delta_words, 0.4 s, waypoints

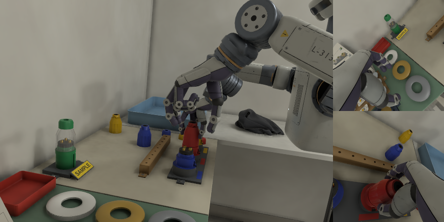R 117 283 959, 0 100 -1, -81 0 59, 53, tips 14 13 124, 24 80 125, 5 80 126, -10 43 57, -22 42 51. L 68 139 549, 0 100 0, 89 0 -45, 60, tips 15 -10 124, 24 -84 125, 6 -84 125, -10 -40 66, -22 -39 59. Camera 1171, 2 21 98, 100 -9 0

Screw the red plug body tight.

R near 1 ccw 35 open 10t501495500i500505500m500505500r500500500l501500500 L up 1 away 1t500499500i500500500m500501500r500500500l500500500
